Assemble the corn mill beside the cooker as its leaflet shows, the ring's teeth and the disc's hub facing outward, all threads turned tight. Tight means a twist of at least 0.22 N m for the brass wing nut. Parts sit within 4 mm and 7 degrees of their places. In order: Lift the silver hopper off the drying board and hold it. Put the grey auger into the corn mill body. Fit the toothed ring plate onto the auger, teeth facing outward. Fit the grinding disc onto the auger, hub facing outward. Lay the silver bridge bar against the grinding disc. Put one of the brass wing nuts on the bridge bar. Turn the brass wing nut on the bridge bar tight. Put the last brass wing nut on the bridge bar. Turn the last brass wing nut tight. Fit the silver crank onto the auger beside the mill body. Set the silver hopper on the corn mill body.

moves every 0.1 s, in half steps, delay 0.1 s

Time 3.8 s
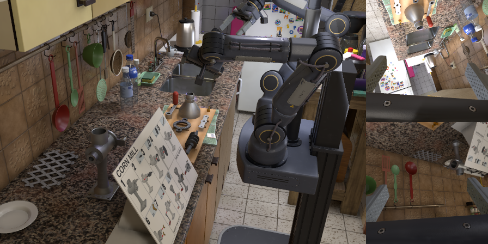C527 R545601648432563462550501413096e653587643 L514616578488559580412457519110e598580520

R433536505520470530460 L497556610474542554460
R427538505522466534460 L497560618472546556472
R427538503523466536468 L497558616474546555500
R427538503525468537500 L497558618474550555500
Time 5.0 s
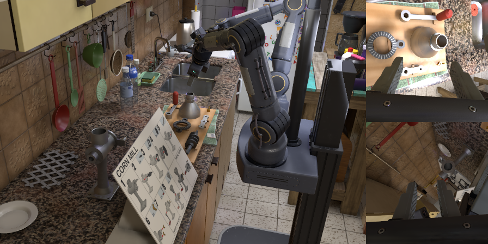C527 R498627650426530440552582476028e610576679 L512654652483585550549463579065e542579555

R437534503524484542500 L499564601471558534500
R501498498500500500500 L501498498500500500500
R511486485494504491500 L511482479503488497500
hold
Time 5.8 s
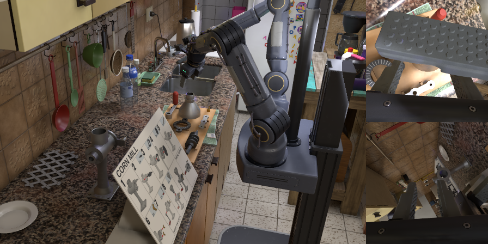C527 R493632654427527437542590489027e603576680 L507661661483587547566475571065e536582562

R505492513
R506488534
R508484550500502502500
R513482563501500504500 L503500503
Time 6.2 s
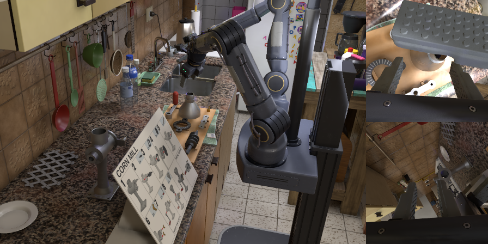C527 R494630659427526438542590489028e604576680 L507661661482587546566476571065e536582562

R517482572503498505500 L505504513
R522488577504498509500 L509514529499502502500
R525492580506496515500 L511520538495506505500
R529492586506494517500 L512524542490516511500
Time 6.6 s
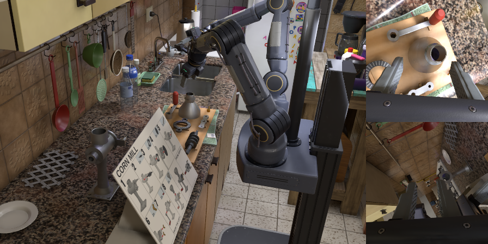C527 R497627676426524437537593491028e603577682 L509663665482587545567477571065e535584569

R530492585508494517500 L511528538487526515500
R531494577508496517500 L510530533484534520500
R528494567506496515500 L508526527482536521500
R519496547505498511500 L509518519485526516500
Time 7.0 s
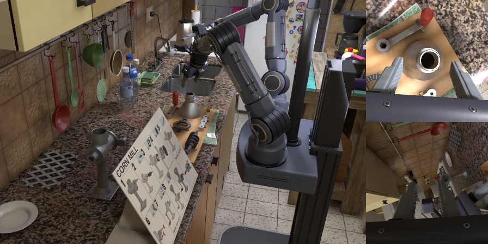C527 R504626694426518436525597498028e598579685 L510670674480590539582493557065e534588579

R511496528504498507500 L504512509490516511500
R506496509 L502504501
L502500500500502502500
L501498498
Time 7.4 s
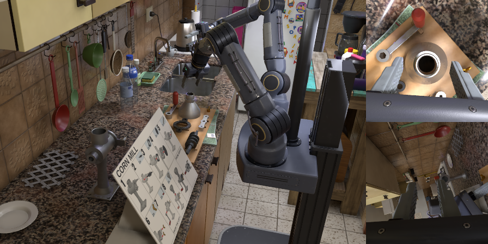C527 R506626700426516435521598500028e596579687 L511672676478591536588502548065e534589583

hold
L501498498500500500500
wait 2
R503496495
hold
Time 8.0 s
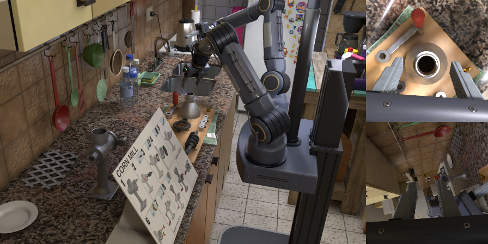C527 R506626700426516435521598500028e596579687 L511672676478591536588502548065e534589583

hold
R501498496
hold
L501502498
L501506496
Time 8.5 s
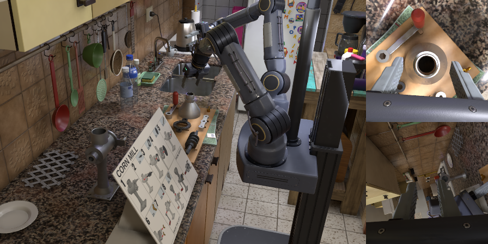C527 R506625699426516435521598500028e597579687 L511672676478591536588502548065e534589583

L501516496500500498500
L503528495501500498500
L503536497501500498500
L501538498
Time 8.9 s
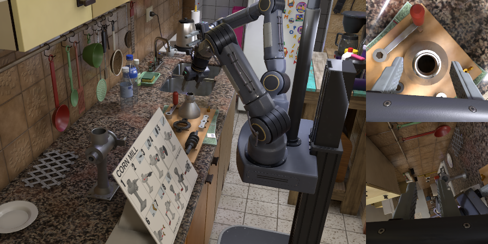C527 R506625699426516435521598500028e597579687 L511678676479591537588501548065e532591584

L501536498
L501530498
L502520500
L501514498
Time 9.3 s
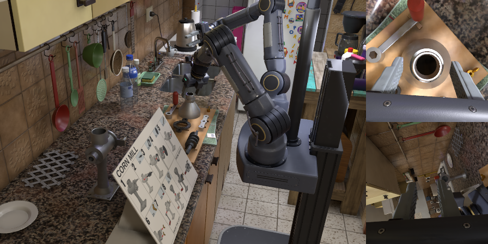C527 R506625699426516435521598500028e597579687 L511685676479591536588501548065e532593587

L501506498
hold
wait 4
L501496496
hold
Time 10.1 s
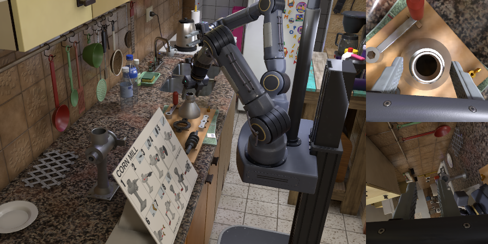C527 R506625699426516435521598500028e597579687 L511685676479591537588501548065e532593587

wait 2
L501500498500500500463
hold
L501498498
hold
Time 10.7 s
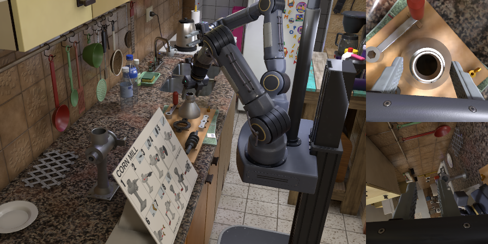C527 R506625699426516435521598500028e597579687 L511685676479591536588501548065e532593587

hold
hold
hold
hold
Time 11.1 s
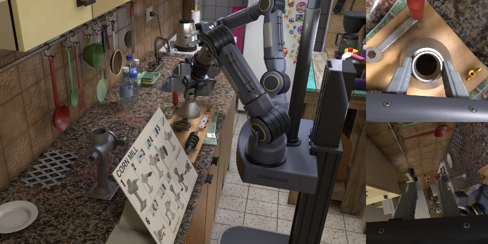C527 R506625699426516435521598500028e597579687 L511685676479591536588501548041e532593587

L501496498
L501490498
L501478496501500498500
L498464492501498498500
L492452483503492493500
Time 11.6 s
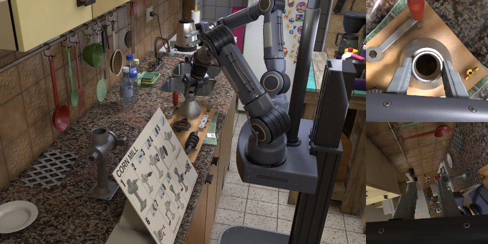C527 R506625699426516435521598500028e597579687 L511681675480591537588499548041e532592585

L485442471505484485500
L472438453508474473500
L465438440511466467500
L459442432512462462500
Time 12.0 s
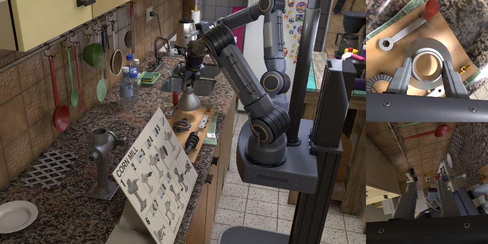C527 R506625699426516435521598500028e597579687 L506669667490592539576482563041e529589572

L456446426513462458500e474502418
L454452427515462457500e476508417
L452458427517462459500
R498500490 L452460427519464459500
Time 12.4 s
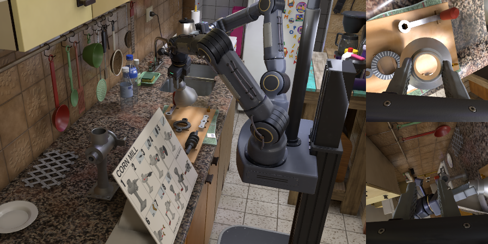C527 R505626699426516435521598500028e597580687 L496659652505588548546455577041e525589554

R491500478 L451460425523464460500
R479504454 L452460427526466461500
R465506428 L450458428528466463500
R452510411 L448456428531466464500
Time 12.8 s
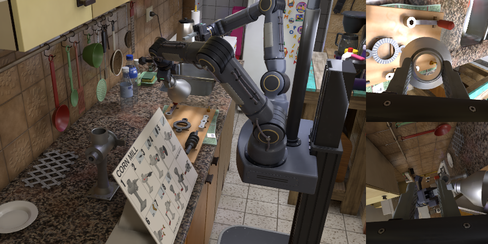C527 R501627690426516435521598500028e597579685 L485650636515574566509433573040e525591538

R448512401 L446454429533466465500
R447512399 L447456430536468469500
R447512397 L446454429538468470500
R447512399 L446452427541468474500
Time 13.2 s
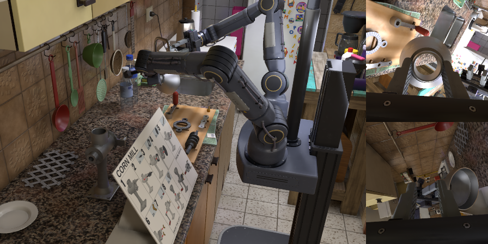C527 R489629669426516435521598500028e595578684 L473641621511550586475418551040e527594524

R447512397 L441450426543468475500
R445512398 L442452427544470479500
R446514402 L447456432541472484500
R449512407500500500500 L458464444535478490500e504528456
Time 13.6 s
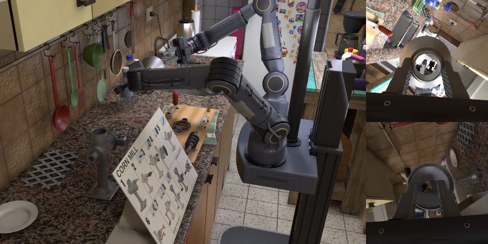C527 R477632647426516435521598500028e586579682 L460631605496520598454413516040e530599513

R455510416 L472472459525484492500
R463508433 L485484479516490496500
R474504451 L497492495
R481502463 L502496501502500500500
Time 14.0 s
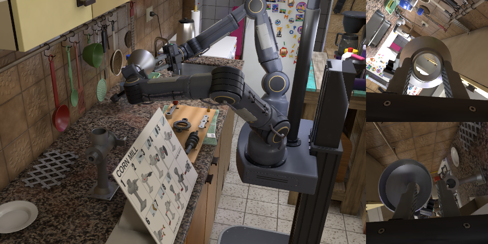C527 R468635632426516435521598500028e576581680 L455627599488508599450413501040e531602508

R489500478e480502486
R495500489 L502498501
R501498496500500500500
hold
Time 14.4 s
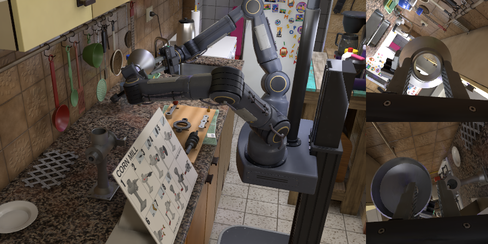C527 R466635628426516435521598500028e574581678 L455627599488508599450414501040e531602508

R502498501
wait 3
R503498503 L505498503
R505498505 L505498505
hold
R502500501
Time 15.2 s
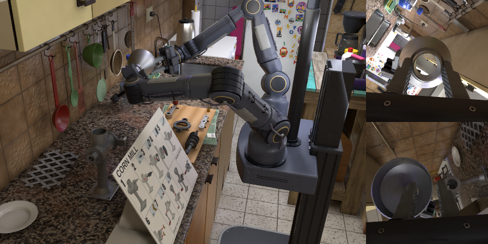C527 R467635629426516435521598500028e574581678 L456627600488508599450414501040e531602508

hold
hold
R501500496
R500500490500498500500
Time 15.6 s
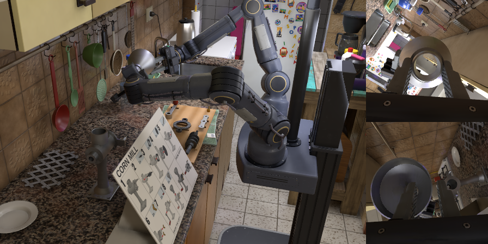C527 R466635629426516435521598500028e574581678 L456627600488508599450414501040e531602508

R497502480
R495504472498496500500
R493506469496496501500
R493506469498496500500
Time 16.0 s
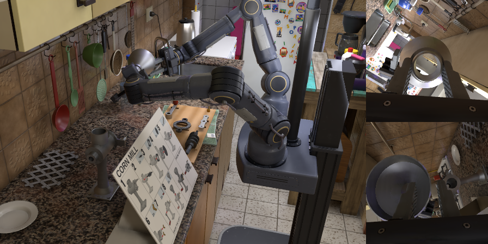C527 R465636624427516433521598500028e570582677 L456627600488508599450414501040e531602508

R494504477498496500500
R499502486
R501500494
R503500497
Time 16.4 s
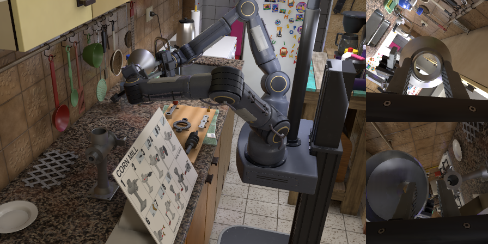C527 R463637620429515431521598499028e568583676 L456627600488508599450414501040e531602508

hold
hold
R502498501500500500472
hold
hold
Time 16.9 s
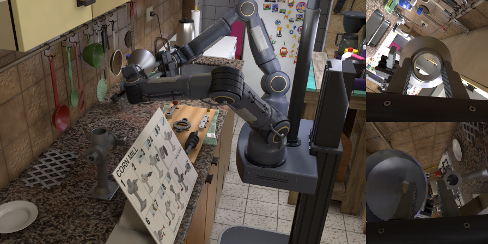C527 R463637619429515431521598499028e568583676 L456627600488508599450414501040e531602508

hold
hold
hold
hold
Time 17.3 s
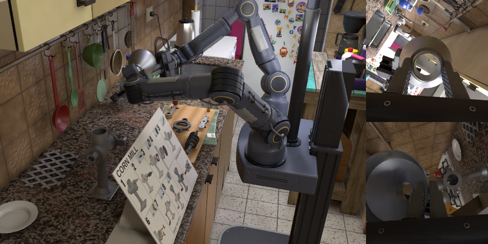C527 R463637619429516431523597499006e568583676 L456627600489508599452413502040e531602508

L502496500503498495500
hold
hold
L502498501501500496521
